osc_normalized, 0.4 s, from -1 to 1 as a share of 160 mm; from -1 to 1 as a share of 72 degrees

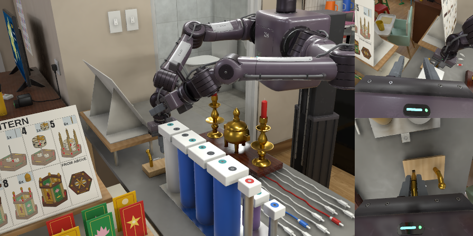R 547 39 85, -1 5 -100, 96 29 0, 12. L 575 241 338, 60 -60 -53, -71 -71 1, 44. Base. Camera 665 1242 733, -13 -91 -39, -98 17 -5

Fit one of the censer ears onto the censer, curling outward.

[-0.019, 0.003, 0.523, -0.007, -0.003, -0.366, 1.00, 0.000, 0.000, 0.000, 0.000, 0.000, 0.000, 0.20, 0.000, 0.000, 0.000]
